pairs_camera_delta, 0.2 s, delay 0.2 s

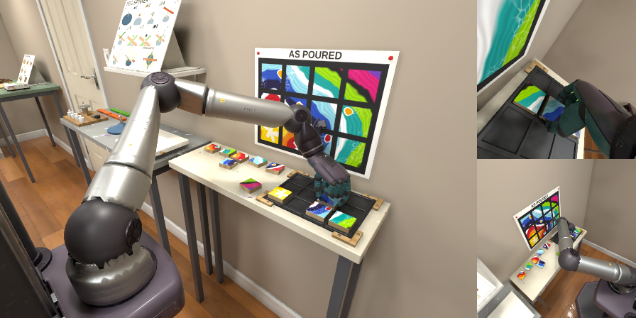R 251 107 696, 3 89 45, 74 28 -61, 29, tips 15 16 124, 15 76 125, 7 45 63, -10 42 56, -22 42 51. Base. Camera 437, -2 -89 -45

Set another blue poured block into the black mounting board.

position x=+0 y=+0 z=+1 rotation rx=+0.0 ry=-0.1 rz=+0.1 grip=+6 thumb thumb_x=+0 thumb_y=-5 thumb_z=+0 index index_x=+0 index_y=+5 index_z=+0 middle middle_x=+0 middle_y=+0 middle_z=+0 ring ring_x=+0 ring_y=+0 ring_z=+0 little little_x=+1 little_y=-1 little_z=+1
